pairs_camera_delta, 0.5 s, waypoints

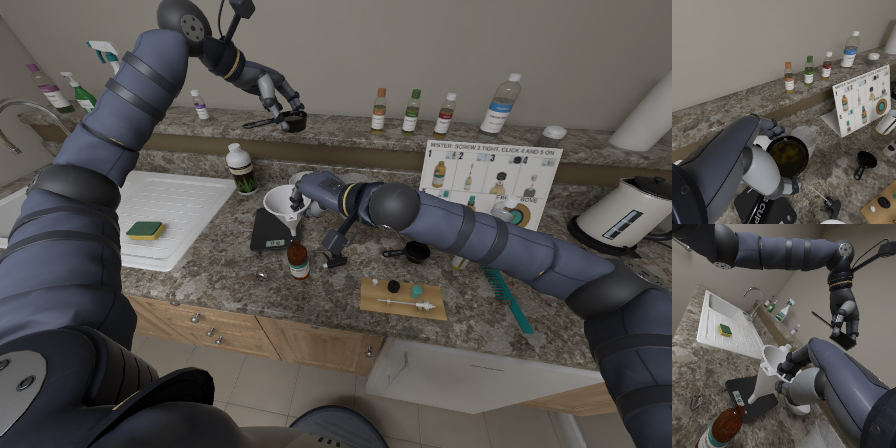R -74 -30 484, -42 35 84, -64 -77 -1, 0, tips 14 41 124, 23 53 125, 6 53 125, -10 43 56, -22 42 51. L -101 -243 517, 48 72 50, -30 67 -68, 59, tips 15 -9 124, 24 -84 126, 6 -82 125, -10 -42 58, -22 -40 53. Base. Head 19 45. Camera 1515, 0 -71 -71

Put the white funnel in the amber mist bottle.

R: position x=+0 y=+18 z=+10 rotation rx=+0.0 ry=+0.4 rz=-0.4 grip=+1 thumb thumb_x=+3 thumb_y=+26 thumb_z=-12 index index_x=-2 index_y=-11 index_z=-5 middle middle_x=-1 middle_y=-14 middle_z=-8 ring ring_x=+0 ring_y=-1 ring_z=+1 little little_x=+0 little_y=+0 little_z=+0 | L: position x=+0 y=+0 z=+0 grip=-15 thumb thumb_x=+0 thumb_y=-7 thumb_z=+0 index index_x=-1 index_y=+4 index_z=+0 middle middle_x=+0 middle_y=+3 middle_z=+0 ring ring_x=+0 ring_y=+0 ring_z=-1 little little_x=+0 little_y=+0 little_z=+0 | base forward=+0 left=+0 turn_left=+0.0 | head pan=-0.1 tilt=+0.0
